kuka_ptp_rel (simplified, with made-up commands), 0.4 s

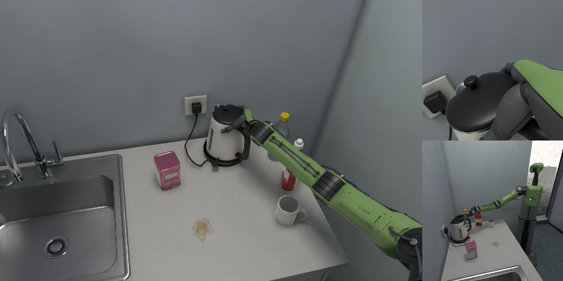R joints 42 49 47 -41 101, 615 -731 192, 78 -20 -59, -20 -98 7, 96, tips 14 -13 121, 21 117 116, 3 116 120, -13 112 118. Torso joints 879. Camera 460 295 1122, 15 -69 -71, -97 -25 3

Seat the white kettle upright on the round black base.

PTP_REL {A1 0.51, A2 -0.13, A3 -0.79, A4 0.42, A5 -0.40}
SET_thumb({thumb_x -1.8, thumb_y -23.3, thumb_z -5.6})
SET_index({index_x -0.2, index_y 11.4, index_z -6.2})
SET_middle({middle_x -0.1, middle_y 13.1, middle_z -5.6})
SET_ring({ring_x -0.1, ring_y 6.7, ring_z -4.1})
